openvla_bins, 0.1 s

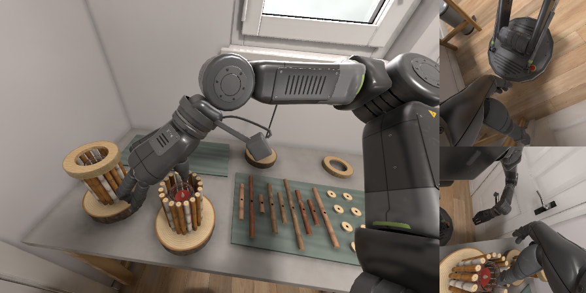R -111 81 295, -25 64 72, -74 36 -57, 82, tips 15 -5 125, 19 99 126, 5 85 124, -10 40 66, -22 39 60. L -341 505 349, -54 66 52, -84 -42 -33, 96, tips 15 12 123, 21 -106 124, 4 -106 125, -13 -107 122, -28 -104 102. Base. Head -24 32. Camera 1272, 7 -76 -65

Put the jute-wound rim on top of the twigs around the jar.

128 128 128 128 128 128 255 128 128 128 128 128 128 128 130 127 128 128 128 128 128 128 128 128 128 128 128 128 255 128 128 128 128 128 128 128 128 128 128 128 128 128 128 128 128 128 128 128 128
